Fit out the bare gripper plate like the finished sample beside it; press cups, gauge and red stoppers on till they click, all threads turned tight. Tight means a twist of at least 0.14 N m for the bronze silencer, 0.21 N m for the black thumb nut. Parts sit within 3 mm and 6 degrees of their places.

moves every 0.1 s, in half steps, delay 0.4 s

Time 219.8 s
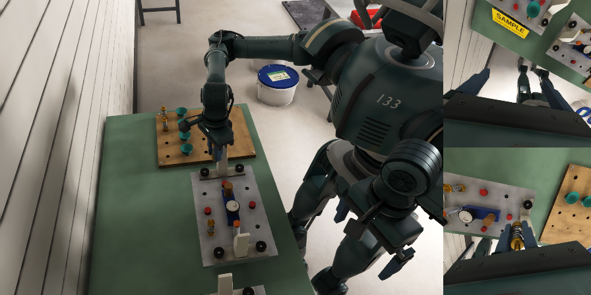C546 R502681411501600500445500583021e503636482 L565641323500600500459500591110e623611281

R562522419499494499500
R560538425499494499500
R545558444500494500500
R528570463
R513562482497498500500
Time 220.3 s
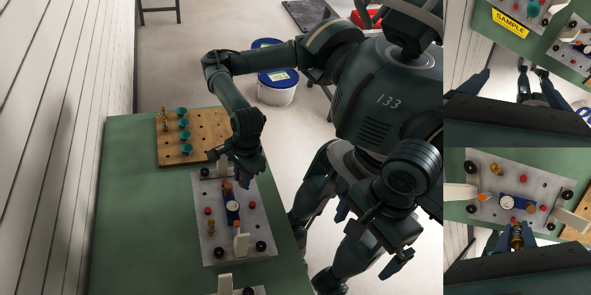C546 R520682387501600501440500580021e501639455 L565641323500600500459500591110e623611281

R504544496497498500500
R500522500
R499506501
hold
hold
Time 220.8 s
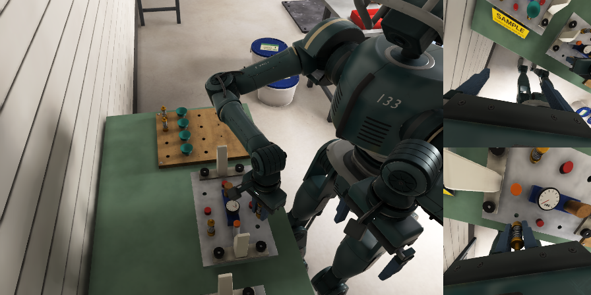C546 R529698376501600501437500578021e505646446 L565641323500600500459500591110e623611281

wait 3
R499510499
R499520499
R500522497
R500520497
R500518500
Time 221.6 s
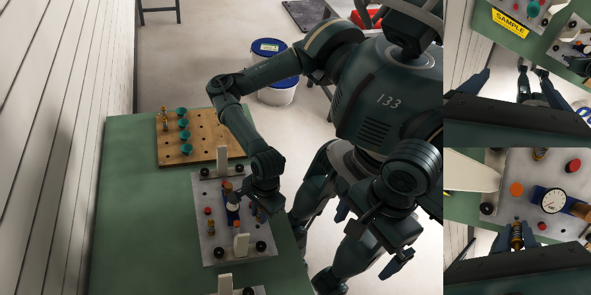C546 R529700376501600500437500577021e505647446 L565641323500600500459500591110e623611281

R500516500
R500516500
R500516500
R500514500
R500512500
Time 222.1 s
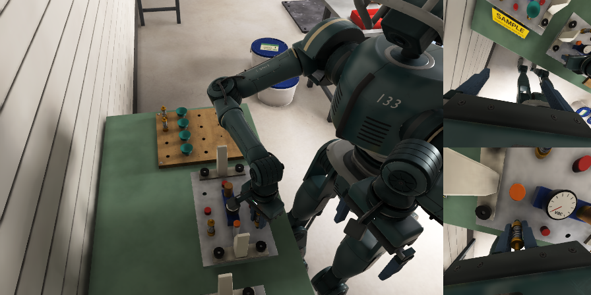C546 R529706375501600501437500577021e506649446 L565641323500600500459500591110e623611281

R500508500
hold
hold
R500502500501500499511
hold
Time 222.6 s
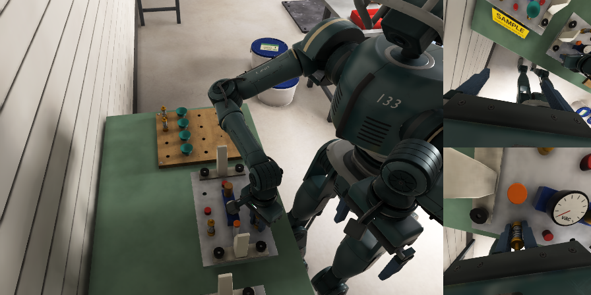C546 R529710375501600501437500577021e506651447 L565641323500600500459500591110e623611281

hold
hold
hold
hold
R500474500
